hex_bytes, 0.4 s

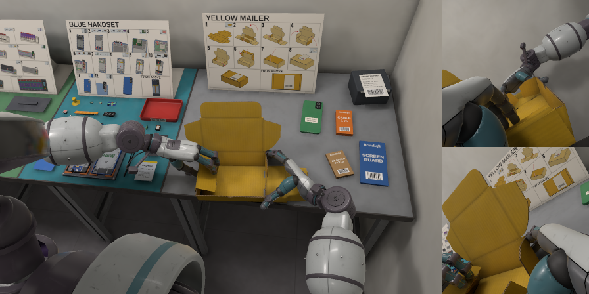R 31 953 586, -94 34 6, 7 0 100, 119, tips 20 -39 136, 30 153 137, 5 152 140. L -152 935 618, 41 91 -3, -91 42 7, 47, tips 22 -29 152, 30 -95 154, 6 -97 154. Base. Camera 986, -8 79 60, 99 10 0

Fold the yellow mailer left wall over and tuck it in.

80A7F57C28008008000007FE7B07C37FF8557BB80174887B8057907FF8FB80E8039307FF86B80B8007ED80080083C800800800800
